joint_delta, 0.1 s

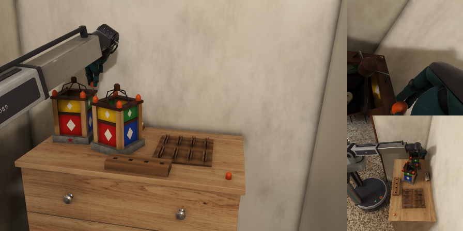R joints 25 104 270 32 -84 -59, 791 -233 1172, 1 0 -100, 81 59 1, 13, tips 14 33 122, 24 61 123, 7 61 123, -8 29 66, -17 31 59. Torso joints 693. Base. Camera -540 -489 1492, 94 -6 -33, -5 -100 3

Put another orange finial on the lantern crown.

R500498500500502499487t501507498i499496499m500497499r499500498l501501500
